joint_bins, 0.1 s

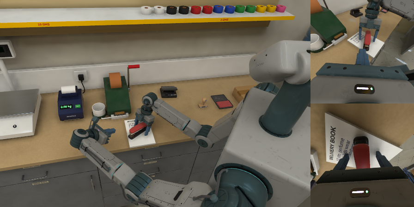R joints 21 7 83 -157 100 107, 604 -247 26, 7 26 -96, -96 26 0, 84. L joints 40 -12 52 53 -94 91, 668 -71 134, -15 -87 -47, -98 17 0, 0. Torso joints 911. Camera 142 498 1010, 34 -67 -66, -86 -51 7

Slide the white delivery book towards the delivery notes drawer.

132 126 122 128 126 128 195 128 128 128 128 128 128 0 128
